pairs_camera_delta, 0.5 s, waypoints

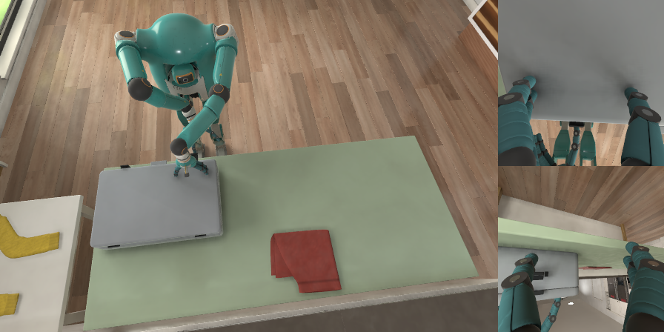R -238 -117 1396, 40 85 34, 84 -48 23, 126, tips 0 -75 145, 12 74 146, -12 74 147. L -284 32 1230, 1 47 88, -99 12 -5, 126, tips 0 76 145, 12 -74 146, -12 -76 146. Base. Camera 1269, 0 -42 -91

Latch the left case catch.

R: position x=+0 y=+1 z=-1 index index_x=+0 index_y=+1 index_z=+0 middle middle_x=+0 middle_y=+0 middle_z=+0 | L: position x=+0 y=+5 z=+12 rotation rx=+0.3 ry=+0.7 rz=-0.4 grip=-7 thumb thumb_x=+0 thumb_y=-1 thumb_z=+1 index index_x=+0 index_y=+1 index_z=+0 middle middle_x=+0 middle_y=+4 middle_z=+2 | base forward=+0 left=+0 turn_left=+0.0
